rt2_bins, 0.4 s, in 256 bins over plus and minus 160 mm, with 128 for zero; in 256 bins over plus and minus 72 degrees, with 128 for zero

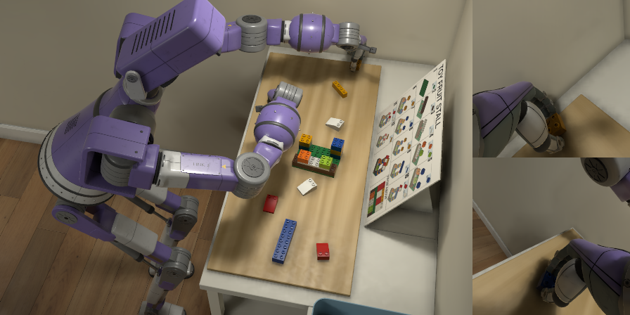R 420 224 33, 0 0 -100, -25 97 0, 25, tips 15 26 124, 24 67 125, 6 67 125, -10 41 63. L 670 482 33, 0 0 -100, -29 -96 0, 46, tips 15 -16 125, 24 -77 126, 6 -77 126, -10 -40 66. Base. Camera 507 -1076 1498, -10 61 -79, 99 10 -5

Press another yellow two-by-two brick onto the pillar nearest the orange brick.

0 128 127 129 128 128 128 226 128 130 128 128 126 128 128 126 128 128 128 126 128 128 128 128 128 128 142 129 125 128 128 131 128 128 130 128 128 128 128 128 128 128
